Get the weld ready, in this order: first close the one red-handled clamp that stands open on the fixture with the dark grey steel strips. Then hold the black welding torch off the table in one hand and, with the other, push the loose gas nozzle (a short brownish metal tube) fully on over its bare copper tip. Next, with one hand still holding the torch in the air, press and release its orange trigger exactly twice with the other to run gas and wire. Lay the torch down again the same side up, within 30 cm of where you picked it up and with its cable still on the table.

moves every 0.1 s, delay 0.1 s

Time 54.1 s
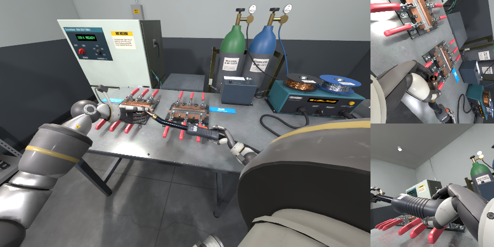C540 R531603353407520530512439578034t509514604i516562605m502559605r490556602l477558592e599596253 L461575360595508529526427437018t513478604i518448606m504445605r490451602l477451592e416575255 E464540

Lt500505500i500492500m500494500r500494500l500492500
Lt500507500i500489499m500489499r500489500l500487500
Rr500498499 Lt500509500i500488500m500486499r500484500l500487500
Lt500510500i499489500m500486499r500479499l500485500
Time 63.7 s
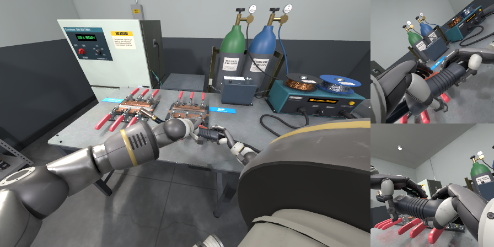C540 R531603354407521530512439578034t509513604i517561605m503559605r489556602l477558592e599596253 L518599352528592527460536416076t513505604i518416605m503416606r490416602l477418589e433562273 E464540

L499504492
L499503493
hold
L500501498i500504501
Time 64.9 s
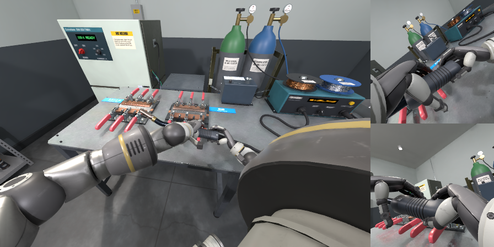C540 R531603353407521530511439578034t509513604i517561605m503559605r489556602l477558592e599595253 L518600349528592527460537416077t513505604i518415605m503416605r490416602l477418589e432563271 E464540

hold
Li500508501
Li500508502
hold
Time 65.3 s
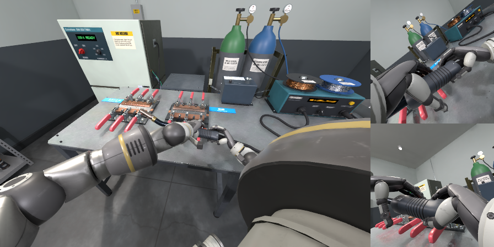C540 R531603353407521530511439578034t509513604i517561605m503559605r489556602l477558592e599595253 L518600349528592527460537416076t513505604i518416605m503416606r490416602l477417589e432563271 E464540

L500500499
L501498503
L501496507
L501495508
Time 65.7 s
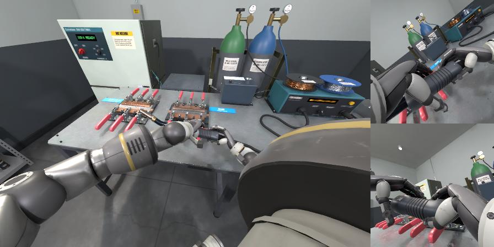C540 R531603353407521530511439578034t509513604i517561605m503559605r489556602l477558592e599595253 L518599351528592527460537416075t513505604i518418606m503416606r490416602l477417589e433562272 E464540

L502496507
L501497504i500503500
Li500498499
Li500495499
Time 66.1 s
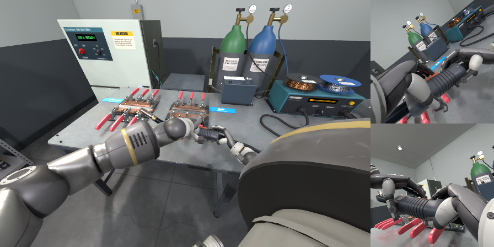C540 R531603354407521530512439578034t509513604i517561605m503559605r489556602l477558592e599595253 L518598353528592527460536416073t513505604i518422606m503416606r490416602l477417589e434561273 E464540

Rt509546479m500489496r502497499 Li500494499
hold
L500496498
L499492496
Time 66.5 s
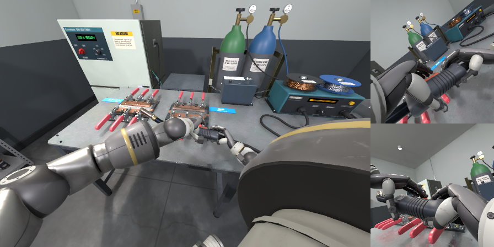C540 R531603353407521530512439578034t509513604i517561605m502559604r491556602l477558592e599595253 L518597352528592527460536416076t513505604i518417606m503416606r490416602l477417589e434560273 E464540

L499486493
L498480491
L498474489
L497471487499500499500
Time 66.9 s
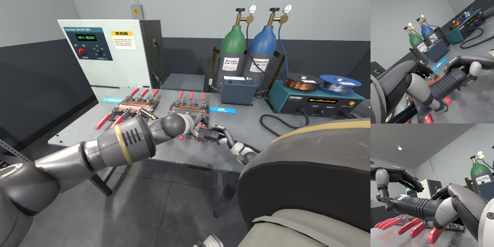C540 R531603353407521530512439578034t509513604i517561605m502559604r491556602l477558592e599596253 L517589349528592527460537416076t513505604i518416606m503416606r490416602l477417589e430556273 E464540

L493471487498499498500
L489472488497498496500
L483473490494497493500
L477475491492496490500
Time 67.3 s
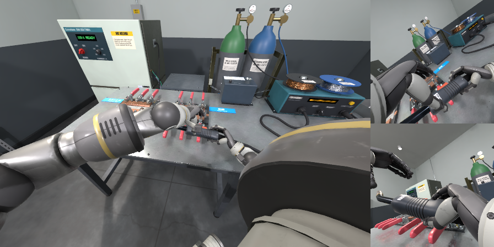C540 R531603353407521530512439578034t509513604i517561605m502559604r491556602l477558592e599596253 L513576344533592523465534413076t513505604i518416606m503416606r490416602l477417589e423550271 E464540

L472476492491495488500
L470476492490494487500e476498484
L469476492489494487500
L469478493489494487500
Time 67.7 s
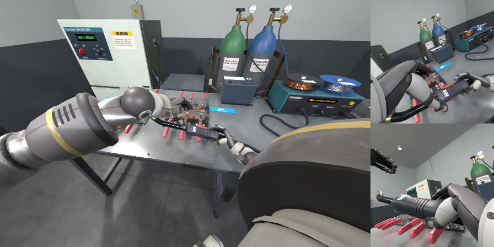C540 R531603354407521530512439578034t509513604i517561605m502559604r491556602l477558592e599596253 L500566340549586513479526406076t513505604i518416606m503416606r490416602l477417589e412548264 E464540

L469477493490494487500
L469477492489494486500
L469477492489494486500
L470478492490494487500
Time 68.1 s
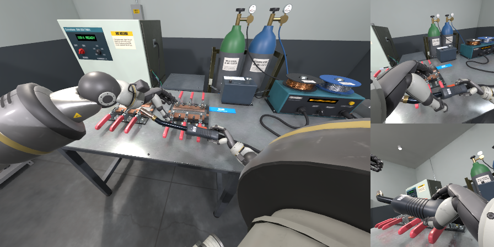C540 R531603354407521530512439578034t509513604i517561605m502559604r491556602l477558592e599596253 L487555336565576505493513401076t513505604i518416606m503416606r490416602l477417589e403547256 E464540

L473481493491495489500
L478484494492496490500
L484488496494497493500
L490493497496498496500
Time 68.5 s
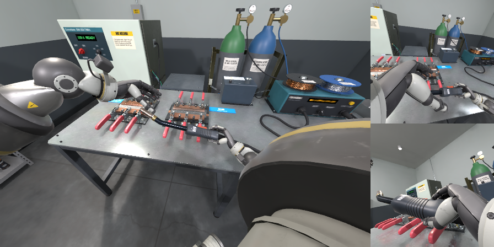C540 R531603354407521530512439578034t509513604i517561605m502559604r491556602l477558592e599596253 L477548334576565501500501400076t513505604i518416606m503416606r490416602l477417589e398546250 E464540

L495497499498499498500
hold
hold
hold
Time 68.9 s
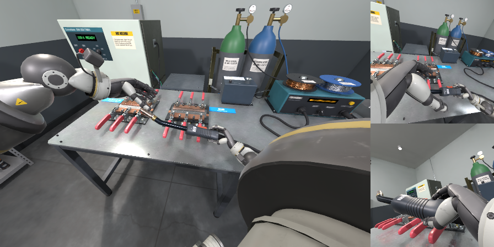C540 R531603354407521530512439578034t509513604i517561605m502559604r491556602l477558592e599596253 L476547334577564501501500400076t513505604i518416606m503416606r490416602l477417589e398546250 E464540

R504498500 L500499499
R508498502500498501500
R515498504499499501500
R521498505499499502500
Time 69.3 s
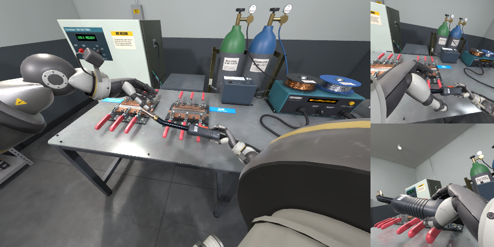C540 R534603355407522530512440579034t509513604i517561605m502559604r491556602l477558592e601594254 L476547333577564501501500400076t513505604i518416606m503416606r490416602l477417589e398546250 E464540

R527499506498499502500e508492503
R531499508498500501500e510490504
R532499508498500500500e512487505
R532498508498499501500
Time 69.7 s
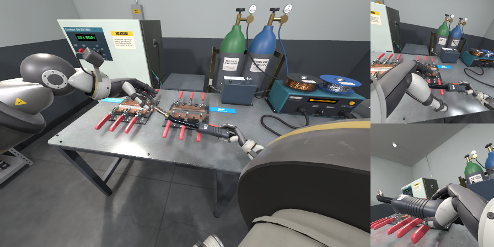C540 R547604358408524531513443581034t509513604i517562605m502559604r491556602l477558592e606589254 L476547333577564501501500400076t513505604i518416606m503416606r490416602l477417589e398546250 E464540

R533498508497499501500
R533499508497500501500
R532499508498500501500
R532498508498500501500
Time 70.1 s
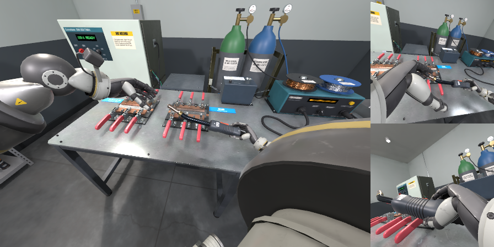C540 R562604362409527532514448584034t509513604i517562605m502559604r491556602l477558592e611583256 L476547334577564501501500400076t513505604i518416606m503416606r490416602l477417589e398546250 E464540

R532499508498500501500m502488496r500496499
R532499509498500501500
R532499508498499500500
R532498508498499500500r500497499
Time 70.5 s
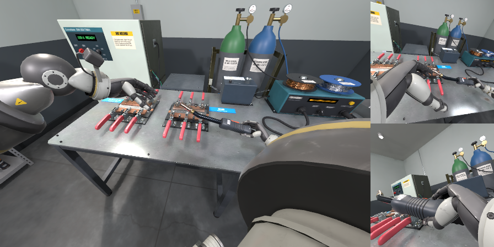C540 R577605366410530533516452586034t509513604i517562605m502559605r491556602l477558592e614577260 L476547333577564501501500400076t513505604i518416606m503416606r490416602l477417589e398546250 E464540

R528498507498500501500
R523498506498500501500
R516498504
R510498502
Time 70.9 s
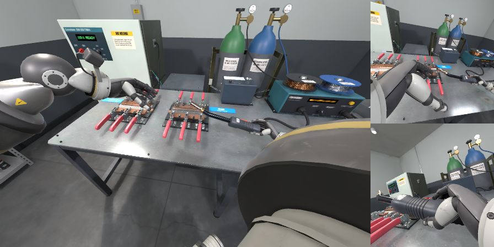C540 R587605369411532534517455588034t509513604i517562605m502559605r490556602l477558592e616573264 L476547334577564501501500400076t513505604i518416606m503416606r490416602l477417589e398546250 E464540

R505498500
hold
hold
hold
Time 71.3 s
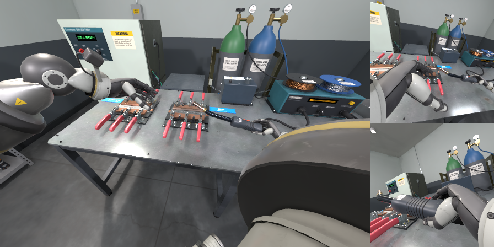C540 R589605369411532533517455588034t509513604i517562605m502559605r490556602l477558592e616573264 L476547334577564501501500400076t513505604i518416606m503416606r490416602l477417589e398546250 E464540

hold
hold
R498497499
hold
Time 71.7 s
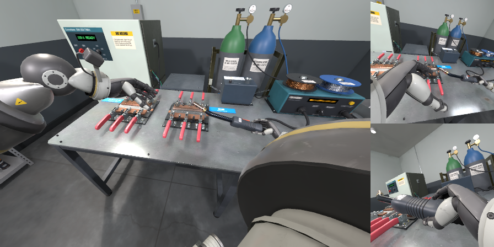C540 R588605369411532534517455588034t509513604i517562605m502559605r490556602l477558592e616573264 L476547334577564501501500400076t513505604i518416606m503416606r490416602l477417589e398546250 E464540

hold
hold
R502498500500500502500
R504499500499502502500
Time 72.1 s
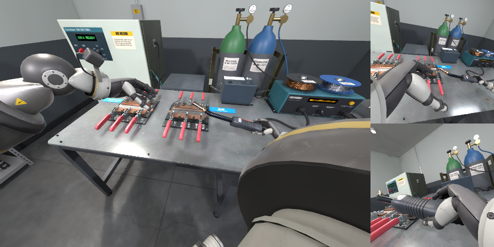C540 R588605369412532534518455588034t509513604i517562605m502559605r490556602l477558592e616573264 L476547333577564501501500400076t513505604i518416606m503416606r490416602l477417589e398546250 E464540

R506500500498504501500
R508502501497506501500
R511502502496508502500
R513502503496509502500
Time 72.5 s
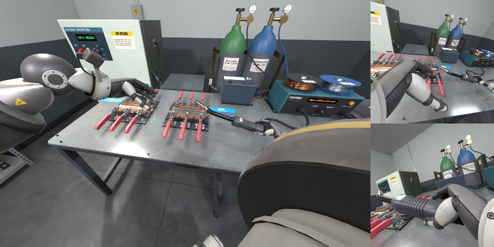C540 R592607370416535542527460588034t509513604i517562605m502559605r490556602l477558592e617573261 L476547334577564501501500400076t513505604i518416606m503416606r490416602l477417589e398546250 E464540

R514503503496510501500
R513504502495510501500
R513504503495511501500
R514504503495511501500
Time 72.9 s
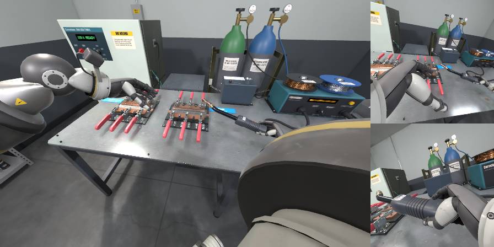C540 R599610372425539553542468585034t509513604i517562605m502559605r490556602l477558592e617573258 L476547334577564501501500400076t513505604i518416606m503416606r490416602l477417589e398546250 E464540

R513504503495511501500
R512504502495511500500
R511507502494510500500
R510511502493509500500
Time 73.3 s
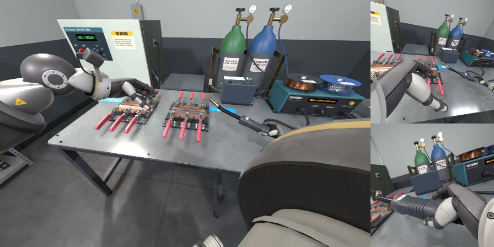C540 R604614374435546560556476579034t509513604i517562605m502559605r490556602l477558592e616573256 L476547334577564501501500400076t513505604i518416606m503416606r490416602l477417589e398546250 E464540

R508515502493507499500
R506517501493505499500
R504517500494504500500
R503515500496503500500
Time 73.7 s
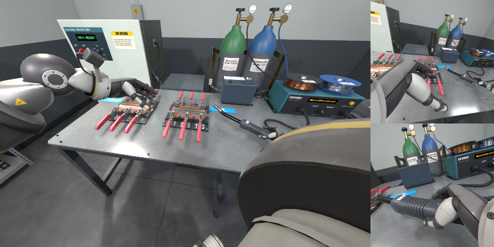C540 R608622374442555559563484576034t509513604i517562605m502559605r490556602l477558592e617573259 L476547333577564501501500400076t513505604i518416606m503416606r490416602l477417589e398546250 E464540

R502512500
R501510499500501501500
R500507498
R500505499
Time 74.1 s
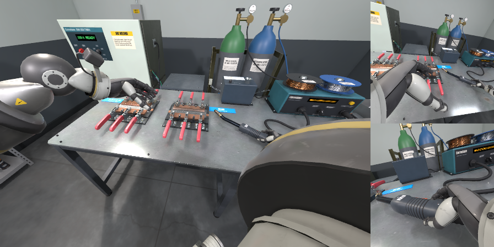C540 R608628375443557559564486576034t509513604i517562605m502559605r490556602l476558592e615575260 L476547333577564501501500400076t513505604i518416606m503416606r490416602l477417589e398546250 E464540

R500503499
R500500499
R500500499
R500499499
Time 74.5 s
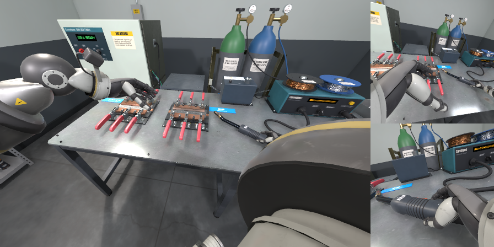C540 R608630375443558559563485576034t509513604i517562605m502559605r490556602l478558592e615576261 L476547334577564501501500400076t513505604i518416606m503416606r490416602l477417589e398546250 E464540

hold
Rl497498500
R500500500500501500500t507537487i500483495m501491497r500497499l498499500
Rt502513498i500494499m500497499r500499500l499500500
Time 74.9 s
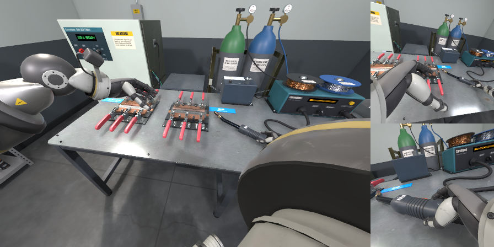C540 R608630375444559558564485576034t509513604i517562605m503559605r490556602l479558592e615576261 L476547334577564501501500400076t513505604i518416606m503416606r490416602l477417589e398546250 E464540

Rt499500500i500501500m500501500r500501500l500501500
Rt500499500
Ri500501500m500501500r500501500l500502500
Rt501500500i500501500m500501500r500501500l500502500
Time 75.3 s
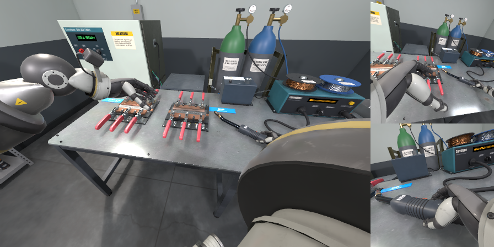C540 R608630375444558559564485576039t508510604i517563605m502561605r490558602l479559592e615576261 L476547334577564501501500400076t513505604i518416606m503416606r490416602l477417589e398546250 E464540

Rt500498499i500503500m500503500r500503500l500504500
Rt502495499i500507500m500507500r500510499l499509500
Rt503494499i501510500m501509500r500512500l499512500
Rt503494500i501511500m501511500r500513500l499512500
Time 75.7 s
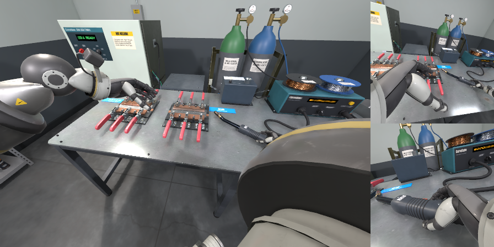C540 R608630375444558559564485576049t510507603i517570605m502567605r490566602l478568592e615576261 L476547334577564501501500400076t513505604i518416606m503416606r490416602l477417589e398546250 E464540

Rt502494501i501512500m501511500r500512500l499511498
Rt501495501i500509500m500509500r500509500l499507498
Ri500504500m500505500
Rt501499500
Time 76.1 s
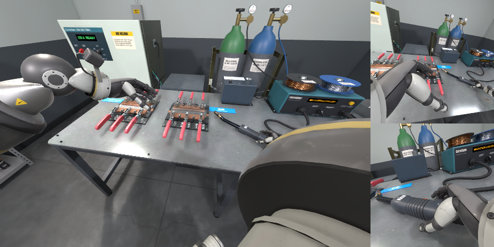C540 R608630375444558559564485576067t512500604i518582605m503579605r490578602l477579590e615576261 L476547334577564501501500400076t513505604i518416606m503416606r490416602l477417589e398546250 E464540

Ri500498500
R500499500i500498500
R500497500i500498500
R500494500
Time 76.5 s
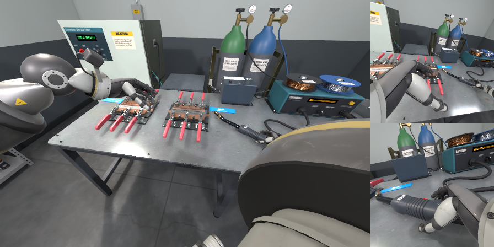C540 R608629375444558559564485575066t513500604i517580605m503579605r490579602l477579590e615576260 L476547334577564501501500400076t513505604i518416606m503416606r490416602l477417589e398546250 E464540

R499489500
R500484499
R502481498
R505477496
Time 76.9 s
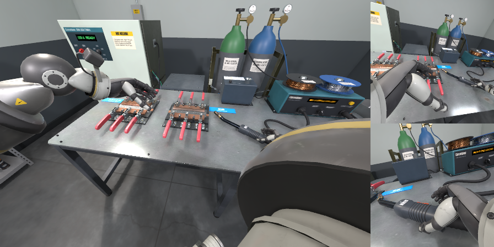C540 R609623374444558559564485575066t513500604i517579605m503579605r490579602l477579590e617572259 L476547334577564501501500400076t513505604i518416606m503416606r490416602l477417589e398546250 E464540

R507474494
R510472490
R513470487
R514472487
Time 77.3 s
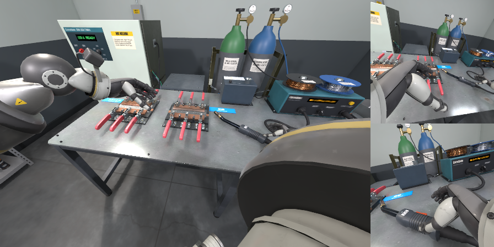C540 R613610370444558559564485575066t513500604i517579605m503579605r490579602l477579590e622560254 L476547334577564501501500400076t513505604i518416606m503416606r490416602l477417589e398546250 E464540

R512477489
R509484492
R505489495
R503495498
